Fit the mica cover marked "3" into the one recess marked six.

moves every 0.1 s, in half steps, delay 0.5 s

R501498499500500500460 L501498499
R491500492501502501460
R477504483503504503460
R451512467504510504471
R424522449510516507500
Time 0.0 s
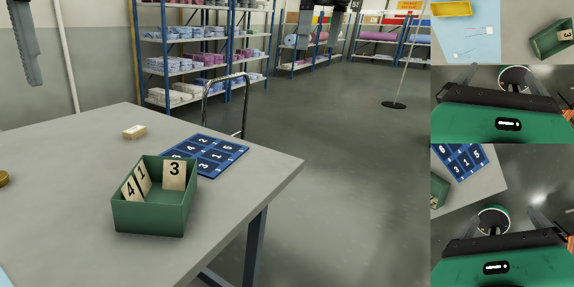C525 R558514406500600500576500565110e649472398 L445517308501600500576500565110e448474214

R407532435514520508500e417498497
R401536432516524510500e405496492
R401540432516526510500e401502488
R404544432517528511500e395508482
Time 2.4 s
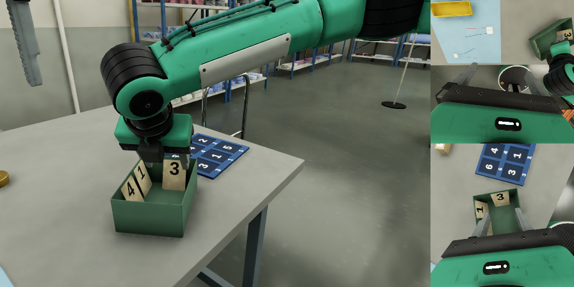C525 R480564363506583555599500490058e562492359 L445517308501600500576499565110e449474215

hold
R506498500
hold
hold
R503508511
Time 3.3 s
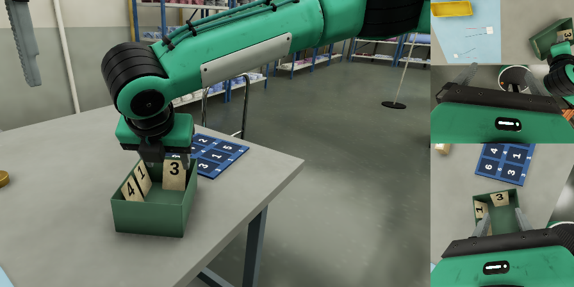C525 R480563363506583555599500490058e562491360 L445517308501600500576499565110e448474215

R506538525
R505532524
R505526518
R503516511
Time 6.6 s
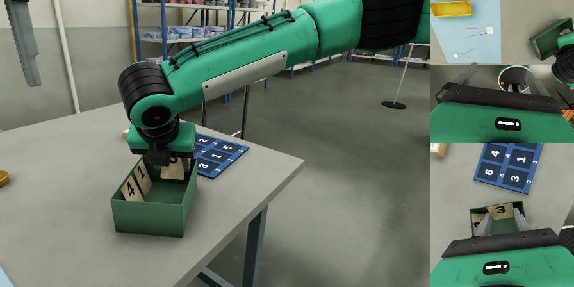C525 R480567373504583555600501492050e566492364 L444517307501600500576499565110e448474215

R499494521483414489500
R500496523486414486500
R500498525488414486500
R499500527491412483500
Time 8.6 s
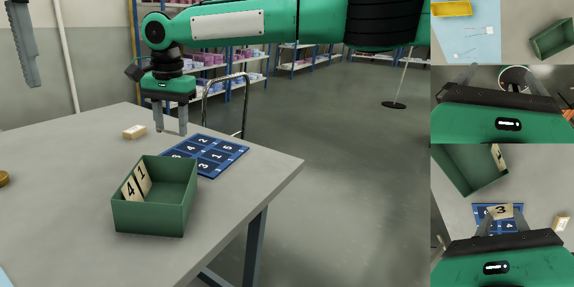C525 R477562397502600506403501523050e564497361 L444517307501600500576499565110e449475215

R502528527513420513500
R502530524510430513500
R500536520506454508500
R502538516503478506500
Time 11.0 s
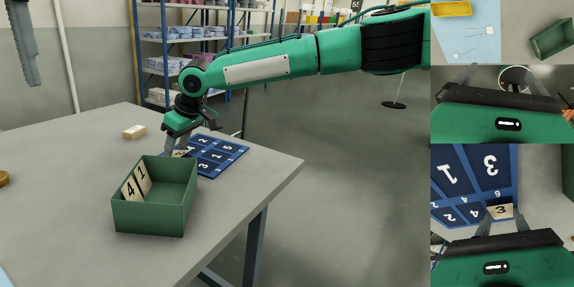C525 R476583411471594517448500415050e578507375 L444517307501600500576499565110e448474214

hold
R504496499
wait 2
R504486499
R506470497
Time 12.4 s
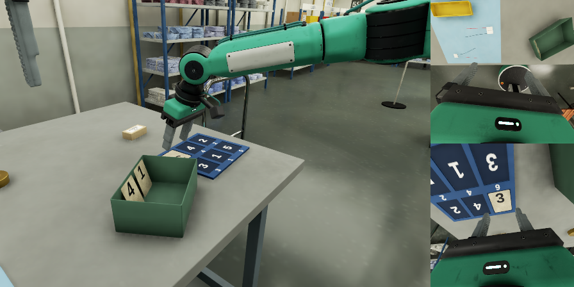C525 R477573411471594518447500415059e581502378 L444517308501600500576499565110e448474214

R503496500
hold
hold
hold
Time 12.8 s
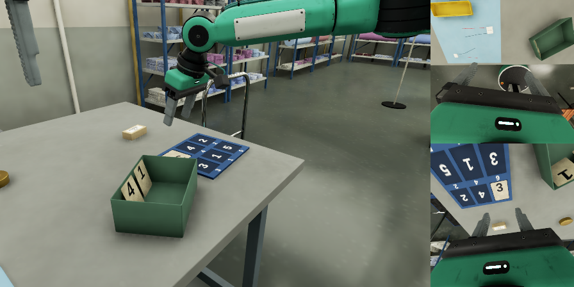C525 R479557410471594518447500415059e585492382 L445517307501600500576499565110e448474214

hold
hold
hold
hold
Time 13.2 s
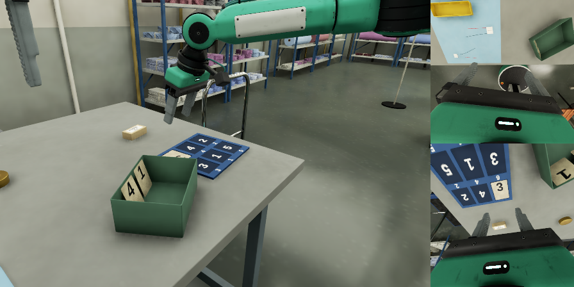C525 R479557410471594517447500415059e585492382 L445517308501600500576499565110e448474214

hold
hold
hold
hold
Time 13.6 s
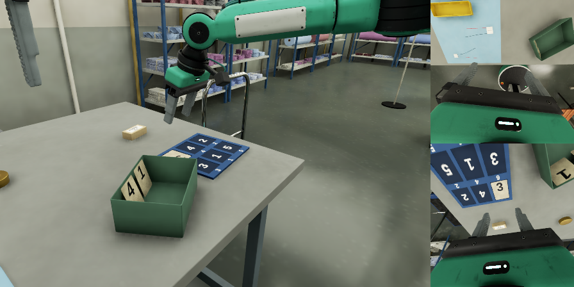C525 R479557410471594517447500415059e585492382 L444517308501600500576499565110e448474214

hold
hold
hold
hold
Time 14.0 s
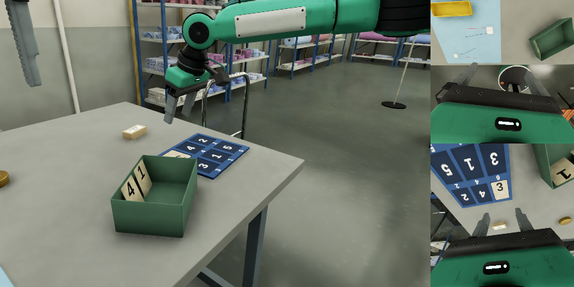C525 R479557410471594517447500415059e585492382 L444517308501600500576499565110e448474214

done
